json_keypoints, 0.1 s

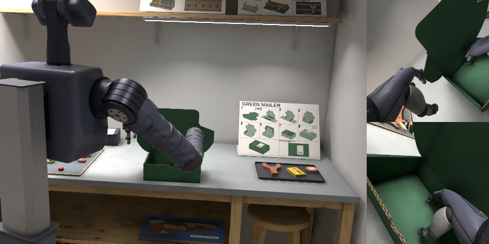R 642 -131 867, 0 0 -100, 69 73 0, 65, tips 13 5 124, 23 85 125, 6 86 125, -10 41 63, -22 40 57. L 556 70 1012, 9 1 -100, -99 -14 -9, 64, tips 15 -8 124, 23 -88 125, 6 -86 125, -10 -41 66, -21 -39 60. Base. Camera -881 -865 1504, 88 42 -23, 44 -90 3
{"right": {"points": [641.4, -131.7, 986.9, 612.3, -162.3, 866.7, 671.1, -100.2, 867.1], "thumb": [13.4, 5.3, 124.3], "index": [23.2, 85.3, 125.3], "middle": [6.2, 86.2, 124.7], "ring": [-9.8, 40.9, 62.6], "little": [-21.7, 40.0, 56.6]}, "left": {"points": [545.1, 68.1, 1131.9, 514.7, 63.6, 1008.6, 597.3, 75.6, 1016.3], "thumb": [14.6, -8.2, 124.2], "index": [23.0, -88.3, 125.3], "middle": [6.3, -85.7, 125.2], "ring": [-9.7, -40.5, 66.2], "little": [-21.1, -38.7, 59.9]}, "base": [0.0, 0.0, 0.000]}

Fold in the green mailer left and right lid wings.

{"right": {"points": [639.6, -133.8, 970.9, 609.4, -164.7, 850.9, 668.8, -102.0, 850.9], "thumb": [14.7, 6.5, 124.8], "index": [23.4, 87.4, 125.5], "middle": [6.3, 88.2, 125.6], "ring": [-9.8, 40.9, 63.7], "little": [-21.1, 40.0, 57.3]}, "left": {"points": [531.7, 33.5, 1124.7, 514.1, 31.3, 999.0, 594.3, 42.5, 1014.7], "thumb": [14.7, -7.9, 124.2], "index": [24.2, -84.7, 125.3], "middle": [6.3, -85.1, 125.2], "ring": [-9.8, -40.3, 65.3], "little": [-20.9, -38.7, 59.9]}}
